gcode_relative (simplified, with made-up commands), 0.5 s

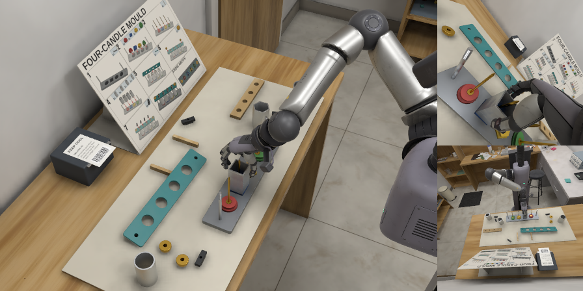R 479 -12 96, 0 0 -100, 100 -2 0, 55, tips 13 5 105, 20 72 105, 5 73 105, -8 34 55. Base. Camera 162 777 1063, 30 -63 -72, -90 -43 0

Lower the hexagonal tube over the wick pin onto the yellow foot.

G91 G1 X9.6 Y-57.3 Z41.5 A0.1 B0.0 C-5.6 S55.0
